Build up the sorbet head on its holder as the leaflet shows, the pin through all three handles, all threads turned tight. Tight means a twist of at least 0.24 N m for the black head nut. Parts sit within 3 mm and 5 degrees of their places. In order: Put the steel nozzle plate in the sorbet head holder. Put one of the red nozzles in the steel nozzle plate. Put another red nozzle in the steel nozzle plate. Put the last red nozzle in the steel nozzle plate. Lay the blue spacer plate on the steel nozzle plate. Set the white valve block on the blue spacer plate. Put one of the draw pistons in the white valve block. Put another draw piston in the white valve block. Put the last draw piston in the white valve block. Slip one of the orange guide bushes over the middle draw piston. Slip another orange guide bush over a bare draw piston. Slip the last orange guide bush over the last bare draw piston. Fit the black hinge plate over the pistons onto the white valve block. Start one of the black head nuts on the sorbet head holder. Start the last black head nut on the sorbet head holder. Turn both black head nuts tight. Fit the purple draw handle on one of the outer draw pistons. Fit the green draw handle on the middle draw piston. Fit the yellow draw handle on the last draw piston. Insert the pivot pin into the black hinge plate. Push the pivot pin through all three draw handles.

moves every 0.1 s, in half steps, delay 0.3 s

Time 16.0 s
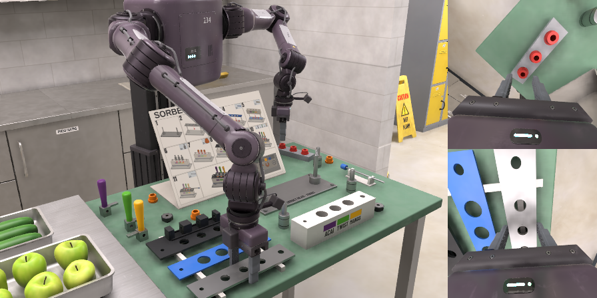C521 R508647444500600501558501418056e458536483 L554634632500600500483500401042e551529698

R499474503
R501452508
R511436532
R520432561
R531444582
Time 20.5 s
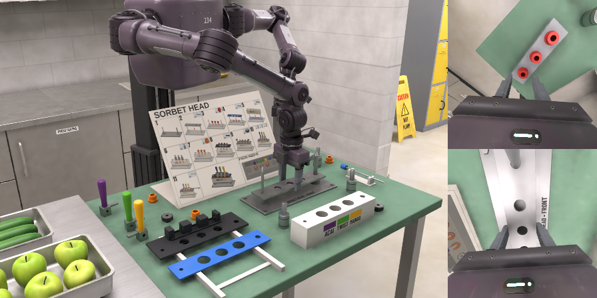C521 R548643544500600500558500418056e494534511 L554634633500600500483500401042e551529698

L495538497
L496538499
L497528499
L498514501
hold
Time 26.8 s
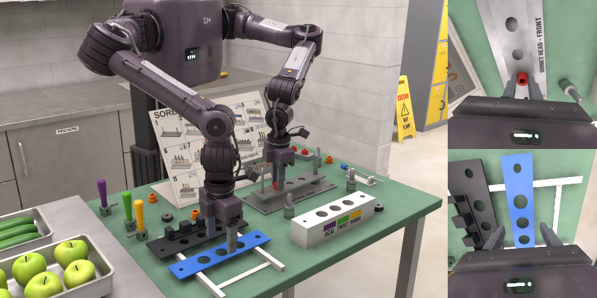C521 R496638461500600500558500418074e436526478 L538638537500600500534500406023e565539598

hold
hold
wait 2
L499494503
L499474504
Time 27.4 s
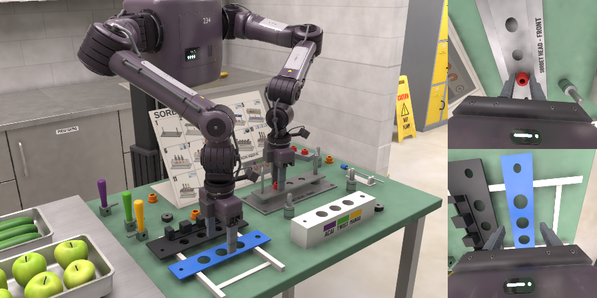C521 R496638461500600501558500418074e436526478 L538638537500600500534500406036e565539598

L501456510500502500506
L514456537500506500500
L528466567498512501500
L539484588498516501500
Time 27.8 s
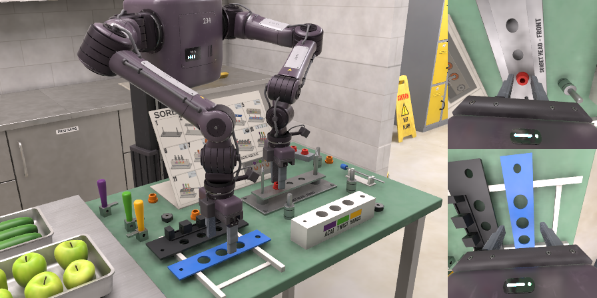C521 R496638461500600501558500418074e436526478 L538636537500600500534500406036e566538599

L543498600500518500500e536484583
L542506602502518499500e530482587
L542506598500518500500
R498498501 L542506598500520500500
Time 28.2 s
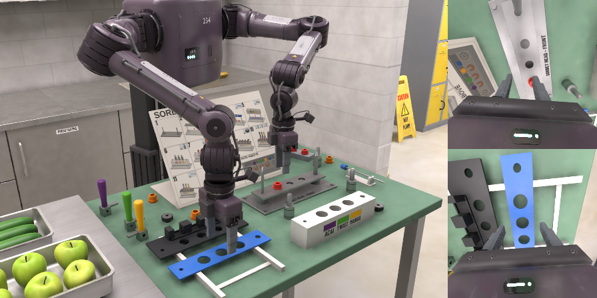C521 R496638461500600501558500418074e436526478 L543629549500600499527499404042e573533612

L543504600500520500500
L544506601500518500500
L544506601502518499500
L543506600502518499500e487488601
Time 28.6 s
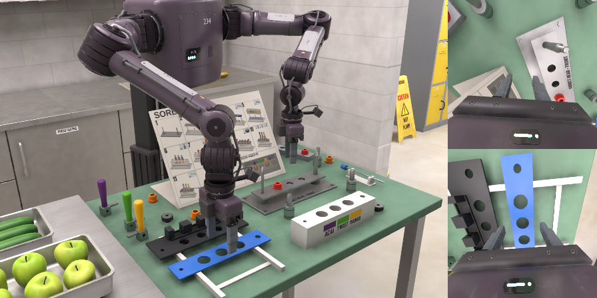C521 R496638461500600501558500418074e436527478 L553631571500600500512500401042e579530634

L542506598500518500500e476490600
L542506596500518500500e469494598
L538504591500518500500e464494583
L530502572500514500500e468496563
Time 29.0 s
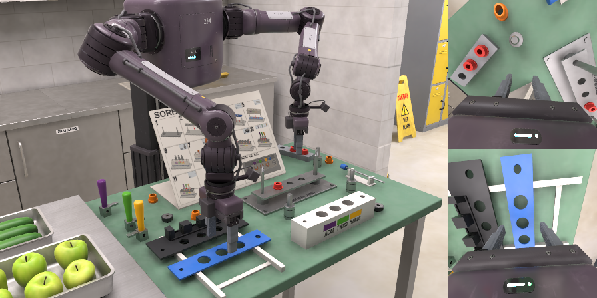C521 R496638461500600501558500418074e436526478 L562632593500600500498500400042e577529658

L521502550500510500500
L511502526
hold
hold
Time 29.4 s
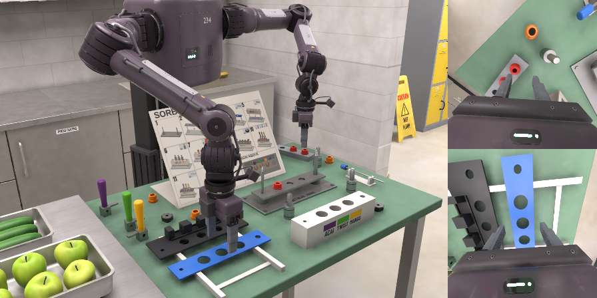C521 R496638461500600500558500418074e436527478 L571633613500600499485499401042e568527677

hold
hold
hold
L499520503
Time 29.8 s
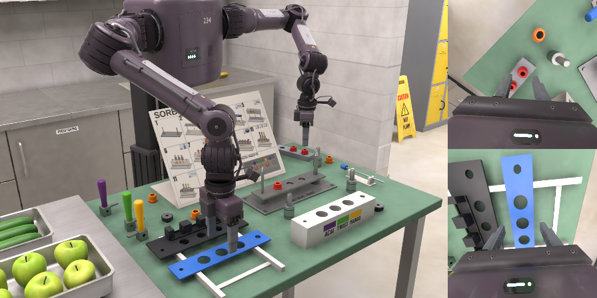C521 R496638461500600500558500418074e436527478 L572634616500600500483500401042e567528680

L500540500
L500540500
L498528501
L497514503
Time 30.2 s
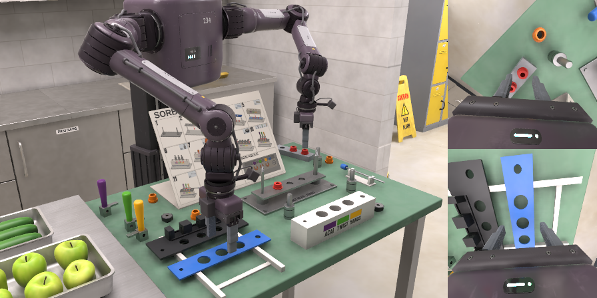C521 R496638461500600500558500418074e436527478 L572637616500600500483500401042e567528680

hold
hold
L498498501499500498468
hold
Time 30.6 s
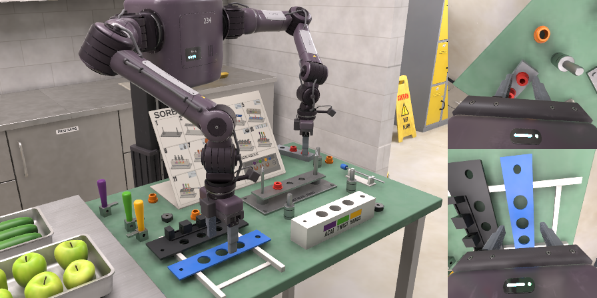C521 R496638461500600500558500418074e436527478 L572642616500600500483500401042e569530677

hold
hold
hold
hold
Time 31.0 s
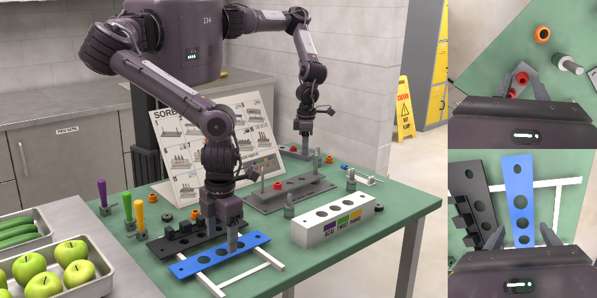C521 R496638461500600500558500418074e436527478 L572642616500600500483500401040e569530677

L499496503
L498478501
L497456497
L493444479
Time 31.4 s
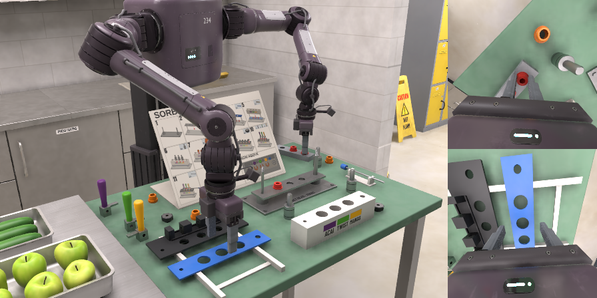C521 R496638461500600500558500418074e436527478 L572642616500600500483500401023e569530677

L488444458
L481464430
L478488408503500501500e549492398
L476498401e542496385
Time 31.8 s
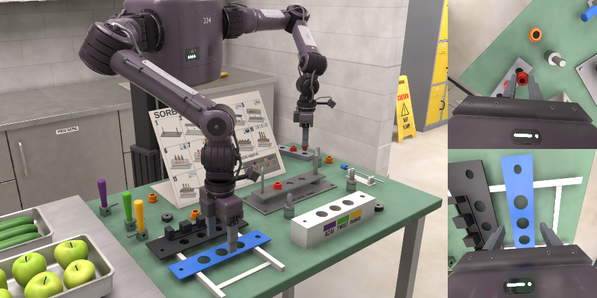C521 R496638461500600500558500418074e436527478 L572634614501600499483499401023e568528679

L476498401e529500388
L475498403e520502395
L473496406
L475496405
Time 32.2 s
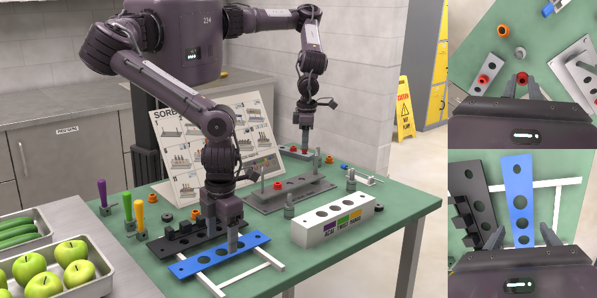C521 R496638461500600501558501418074e436526478 L567630592500600501483501401023e576526660

L477498404
L478498406
L478498414
L484496432
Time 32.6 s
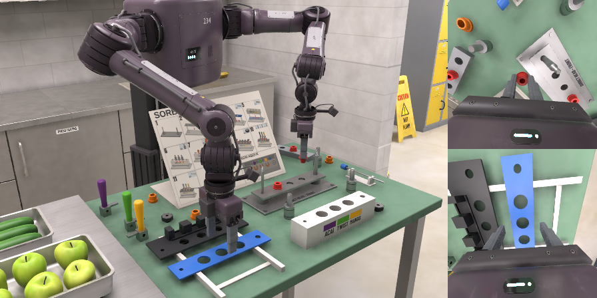C521 R496638461500600500558500418074e436527478 L562629570500600501483501401023e579528637

L488498456
L494498481
hold
hold
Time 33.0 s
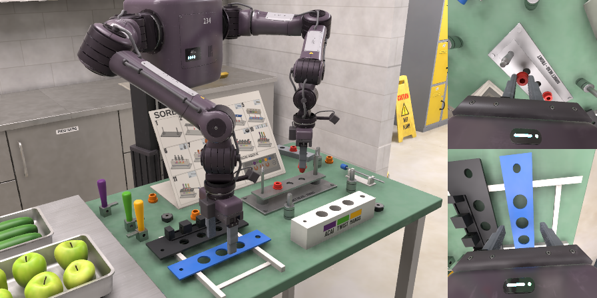C521 R496638461500600501558501418074e436527478 L559629552500600501483501401023e576529619

hold
hold
hold
L499512503
